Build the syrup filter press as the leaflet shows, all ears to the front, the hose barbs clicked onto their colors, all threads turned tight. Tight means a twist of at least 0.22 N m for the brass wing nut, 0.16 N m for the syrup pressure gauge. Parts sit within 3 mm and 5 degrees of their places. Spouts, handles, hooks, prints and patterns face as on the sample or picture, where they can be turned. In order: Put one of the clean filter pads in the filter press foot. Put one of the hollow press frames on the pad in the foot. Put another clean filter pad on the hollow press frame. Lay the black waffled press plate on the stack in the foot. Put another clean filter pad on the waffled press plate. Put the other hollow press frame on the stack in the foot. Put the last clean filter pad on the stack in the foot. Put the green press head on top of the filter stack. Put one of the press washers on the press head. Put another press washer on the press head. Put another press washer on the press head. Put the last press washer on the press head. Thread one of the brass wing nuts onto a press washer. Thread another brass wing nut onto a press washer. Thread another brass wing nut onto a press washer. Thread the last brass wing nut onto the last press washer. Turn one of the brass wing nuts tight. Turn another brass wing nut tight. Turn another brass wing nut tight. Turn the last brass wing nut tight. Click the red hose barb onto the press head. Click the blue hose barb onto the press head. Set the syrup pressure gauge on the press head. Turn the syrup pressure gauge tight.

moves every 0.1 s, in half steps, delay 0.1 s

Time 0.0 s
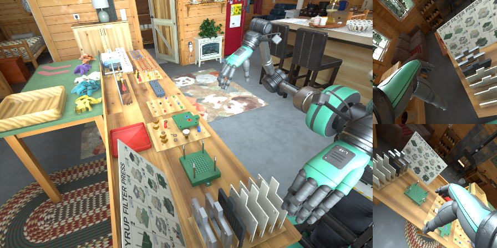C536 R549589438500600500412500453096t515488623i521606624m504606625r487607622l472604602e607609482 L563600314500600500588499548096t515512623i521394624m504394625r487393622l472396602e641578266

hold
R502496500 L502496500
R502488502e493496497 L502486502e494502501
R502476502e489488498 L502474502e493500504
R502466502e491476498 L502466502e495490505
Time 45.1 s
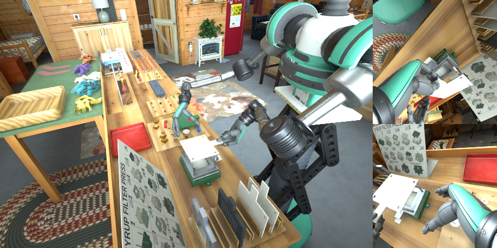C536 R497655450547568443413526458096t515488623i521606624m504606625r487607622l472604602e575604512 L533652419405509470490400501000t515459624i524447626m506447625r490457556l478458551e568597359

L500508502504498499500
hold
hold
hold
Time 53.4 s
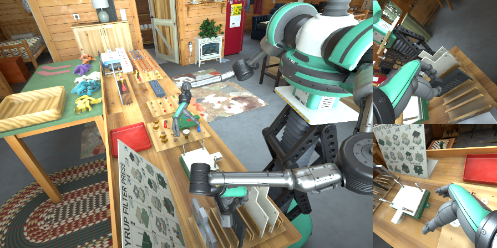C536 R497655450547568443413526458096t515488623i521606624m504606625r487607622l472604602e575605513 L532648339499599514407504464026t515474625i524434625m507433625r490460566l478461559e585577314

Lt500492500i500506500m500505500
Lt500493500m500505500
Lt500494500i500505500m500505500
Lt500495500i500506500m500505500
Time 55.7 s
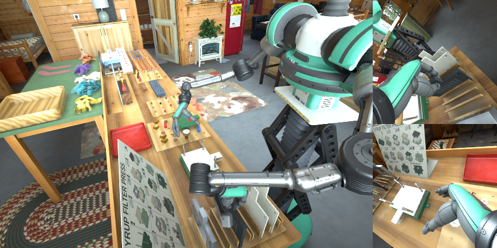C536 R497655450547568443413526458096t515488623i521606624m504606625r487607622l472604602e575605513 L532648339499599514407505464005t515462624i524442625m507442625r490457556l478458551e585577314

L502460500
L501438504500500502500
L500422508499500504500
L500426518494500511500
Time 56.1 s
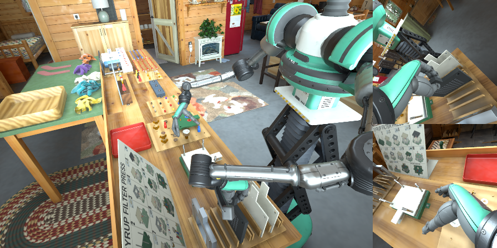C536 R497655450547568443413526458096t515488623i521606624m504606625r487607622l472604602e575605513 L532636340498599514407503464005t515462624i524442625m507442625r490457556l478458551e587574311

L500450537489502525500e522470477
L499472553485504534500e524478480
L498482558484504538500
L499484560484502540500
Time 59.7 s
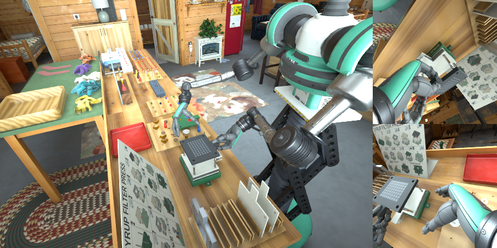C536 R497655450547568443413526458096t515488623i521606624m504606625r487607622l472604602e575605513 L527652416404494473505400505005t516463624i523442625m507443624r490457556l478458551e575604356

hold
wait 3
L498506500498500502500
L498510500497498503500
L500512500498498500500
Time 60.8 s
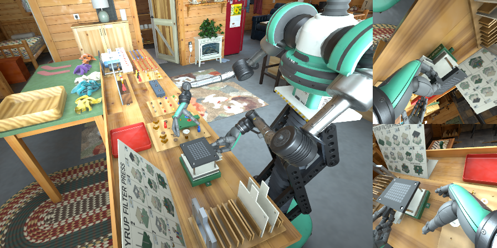C536 R497655450547568443413526458096t515488623i521606624m504606625r487607622l472604602e575605513 L527657416404495472503400506005t516462624i523442625m507443624r490457556l478458551e576605358

L500504500500502500500
hold
hold
hold
hold
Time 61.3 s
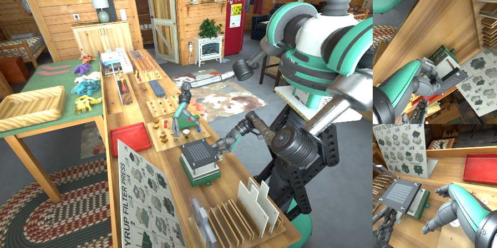C536 R497655450547568443413526458096t515488623i521606624m504606625r487607622l472604602e575605513 L527658416404496473503400506005t515463624i524442625m507443624r490457556l478458551e576605358

hold
L500498500504498491500t503471486i497515493m499512494
L500496498506498482500t500499500i500501500m500501500
L498496498507500478500t500501500i500499500m500499500
L496496499509500477500i500498500m500498500
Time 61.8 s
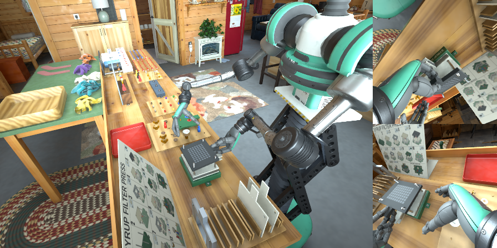C536 R497655450547568443413526458096t515488623i521606624m504606625r487607622l472604602e575605513 L527658416404506472493400502008t515465625i524441625m507442624r490457556l478458551e576605357

L495496497509500477500t500501499i500498500m500498500
L495498497509500477500t500502500i500498500m500498500
L495500497509500476500t500509500i500492500m500491500r500502504l501502502
L496498499509500476500t500512500i500488500m499485500r500501504l500501502
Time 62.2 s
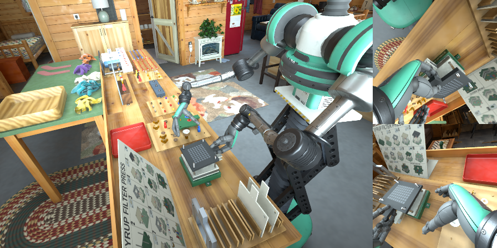C536 R497655450547568443413526458096t515488623i521606624m504606625r487607622l472604602e575605513 L526659416407527473474404494017t515468624i524437626m507437625r490458556l478458551e576603352

L498500500509498474500m499486500r500502507l500501504
L500504502510498469500t500505500i500494499r500500504l500501503
L502508502511500465500m500501500r500500503l501502505
L504508501510500463500m500505500r500500502
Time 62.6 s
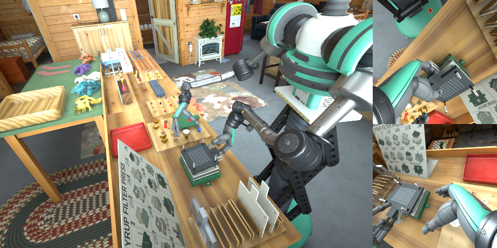C536 R497655450547568443413526458096t515488623i521606624m504606625r487607622l472604602e575605513 L526660416416549476453413487039t515478624i524425625m506424625r490459563l478460556e575601350

L509508504510500463500m500505501r500500502l501501503
L516510507510500463500i500502500m500504500r500500502
L527512510509500465500i500504500m500503500l500500501
L533512511508500470500i500504501r500501501l500500501
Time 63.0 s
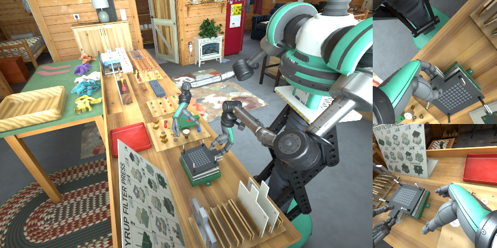C536 R497655450547568443413526458096t515488623i521606624m504606625r487607622l472604602e575605513 L530664418433571480431430481035t515478624i524427625m506428625r490459565l479461559e575601351

L529498504510498471500
L524480489510498469500m500499500
L521446473507498476500m500499500
L520420463504498483500
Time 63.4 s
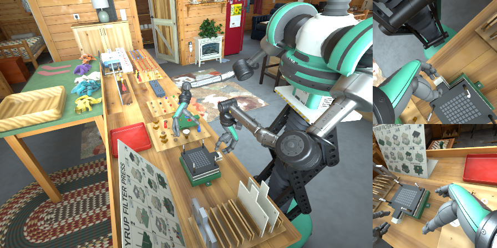C536 R497655451547568443413526458096t515488623i521606624m504606625r487607622l472604602e575605513 L537659416449585485418447476034t515478624i524429626m506429625r490460566l478461560e575601348

L522414450502496483500
L525420439502496481500
L527434427504496481500e514470435
L528448414504494479500e514454423
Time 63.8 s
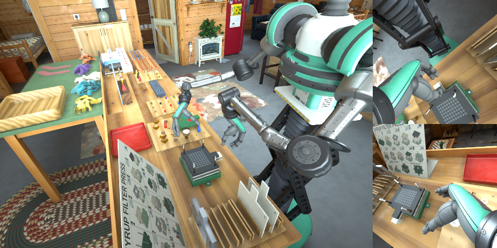C536 R497655451547568443413526458096t515488623i521606624m504606625r487607622l472604602e575605512 L543642404462591487413459473034t515478624i524429626m506429625r490460566l478461560e577595335

L528458406501494475500e522452423
L528464404502494473500e532458432
L528466404503494475500e536448431
L528468404503494475500e537446437
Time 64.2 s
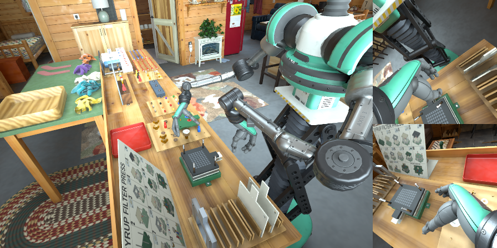C536 R497655450547568443413526458096t515488623i521606624m504606625r487607622l472604602e575605513 L550634384479597488408477468034t515478624i524429626m506429625r490460566l478461560e584585319

L528474404503496475500e543454445
L529484401501496475500
L529494401501496477500
L526502406502496479500
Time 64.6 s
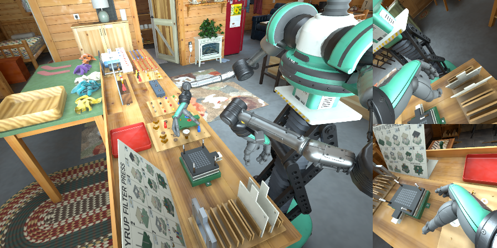C536 R497655450547568443413526458096t515488623i521606624m504606625r487607622l472604602e575605513 L557630363497599490406494465034t515478624i524429626m506429625r490460566l478461560e594576308

L520508422500496482500
L514508444501498487500
L508504472501500494500
hold
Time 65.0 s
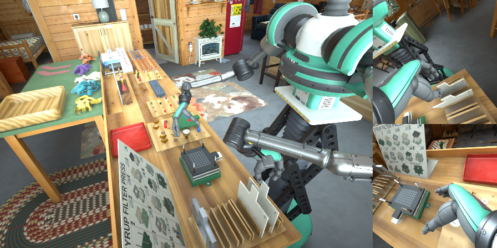C536 R497655450547568443413526458096t515488623i521606624m504606625r487607622l472604602e575605513 L561631350507599492407503464034t515478624i524429626m506429625r490460566l478461560e600572305

L500500500
hold
hold
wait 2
L499518504500500498500t500495500i500506500m500505500
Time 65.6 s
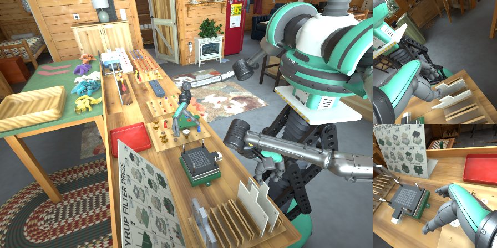C536 R497655450547568443413526458096t515488623i521606624m504606625r487607622l472604602e575605513 L561631350507599492407503464034t515478624i524429626m506429625r490460566l478461560e600572305

L497538507
L499544504i500506500m500505500
L500538500t500496500m500504500
L500524500t500495499i499504499m500502499
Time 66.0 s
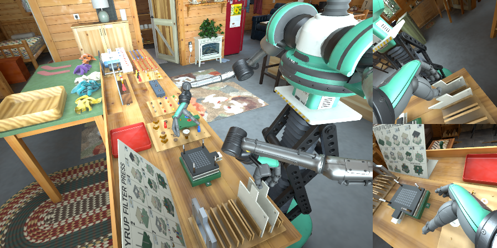C536 R497655450547568443413526458096t515488623i521606624m504606625r487607622l472604602e575605513 L560640351508599491407504464022t515472624i524436626m506435625r490460566l478461560e599576307

Lt502480494i498511496m500509496r500500498l501499498
Lt500499500i500501500m500501500r500500501l501500500
Lt501490497i500504499m500506499r500500499l500500499
Lt499509503i501494502m500497502r500500501l500500501
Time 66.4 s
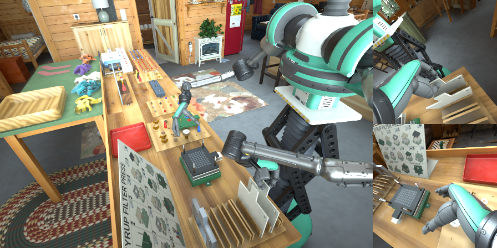C536 R497655450547568443413526458096t515488623i521606624m504606625r487607622l472604602e575605513 L560641351508599491407504464008t516463622i523441624m506440624r490460565l479461559e599576307

hold
Lt499506502i501499501m500499501
Lt500497501i500505500m500504501
Lt500495500
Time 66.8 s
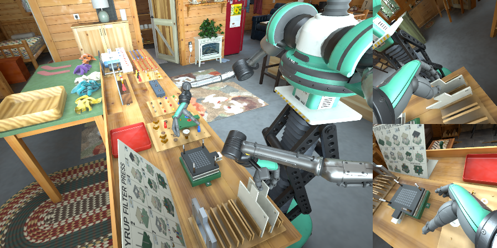C536 R497655450547568443413526458096t515488623i521606624m504606625r487607622l472604602e575605513 L560641351508599491407504464012t515467624i524440626m506440625r490460566l479461559e599576307

Lt500495500i500505500m500505500
Lt500495500i500505500m500506500
Lt500496500i500505500m500505500
Li500505500m500505500
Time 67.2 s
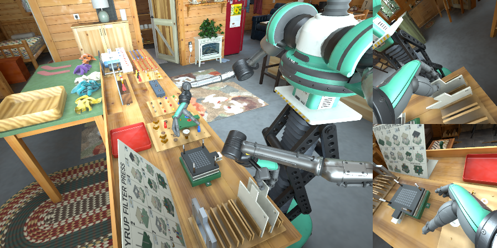C536 R497655450547568443413526458096t515488623i521606624m504606625r487607622l472604602e575605513 L560641351508599491407504464002t515462625i524446626m506446626r490460566l479461559e599576307

Lt502482492i498508496m499507495r500500499l500500499
Lt505463480i495517491m498516490r500500497l500500497
Lt509451465i493524485m498523483l501500497
Lt508453466r500500497
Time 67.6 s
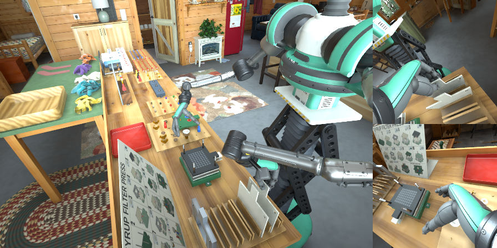C536 R497655450547568443413526458096t515488623i521606624m504606625r487607622l472604602e575605513 L560641351508599491407504464000t516460624i527448625m507447625r490460563l479461557e599576307

L500496500t507452466i490524486m497523484r500500497l501499498
L500478500t508453467i492526486m498524484l501499498
L500456502i493526485r500500497l500500498
L496438511l500500498
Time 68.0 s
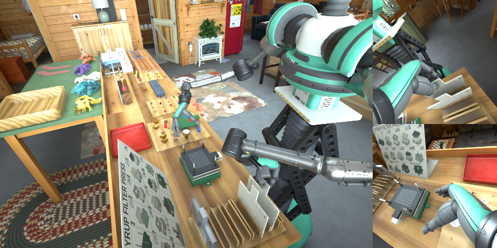C536 R497655450547568443413526458096t515488623i521606624m504606625r487607622l472604602e575605513 L560636351508599491407504464000t515459624i524447625m506447625r490460560l479460555e599575306

L491432523r500499497l500500498
L480450549e459488511
L472472578r500499498l500499498e436492524
L469482591498500502500e430502536
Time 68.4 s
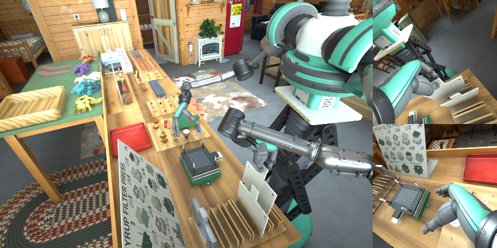C536 R497655450547568443413526458096t515488623i521606624m504606625r487607622l472604602e575605513 L556626361508599491407504464000t515459624i523447625m506447625r490459558l479460552e591572309

L472484594497502507500e431500540
L482480596493502516500r500499499l500499499e439494538
L496474595490502527500
L510468592485504536500
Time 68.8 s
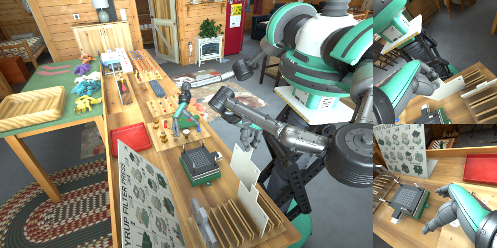C536 R497655450547568443413526458096t515488623i521606624m504606625r487607622l472604602e575605513 L552621382496599485407491465000t515459624i523447625m506447625r490458556l478458551e577572317

L517468588483506543500
L516474582481506545500
L510484576481504545500e447506567
L502500565481502545500
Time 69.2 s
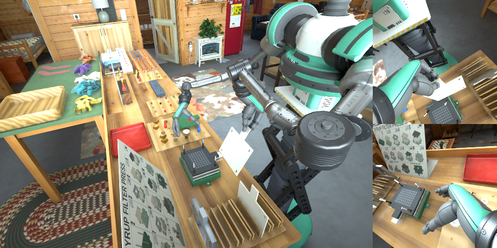C536 R497655450547568443413526458096t515488623i521606624m504606625r487607622l472604602e575605513 L553616397468591474412461472000t515459624i523447625m506447625r490458556l478458551e568572326

L492516557482502547500
L480532547482502547500
L470546539482502547500
L461562529482502547500
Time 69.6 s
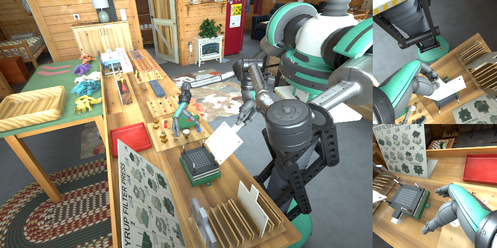C536 R497655450547568443413526458096t515488623i521606624m504606625r487607622l472604602e575605513 L548622410436566461434426483000t515459624i523447625m506447625r490458556l478458551e557574346

L454570524484502547500
L452574523484502547500
L451576521484500547500
L460576521485500542500
